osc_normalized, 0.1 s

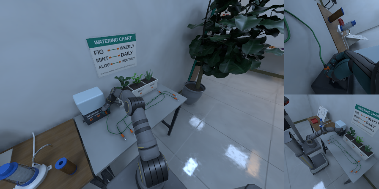R 603 -7 58, 29 3 -96, -10 99 0, 7, tips 16 28 104, 19 49 105, 4 47 105. Base. Camera 5 103 688, 59 -50 -63, -65 -76 0

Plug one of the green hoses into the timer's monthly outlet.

[0.007, 0.000, 0.001, 0.000, 0.000, 0.000, 1.00, -0.003, -0.068, 0.037, 0.006, 0.048, 0.025, -0.001, 0.025, 0.011, 0.000, 0.000, 0.000]
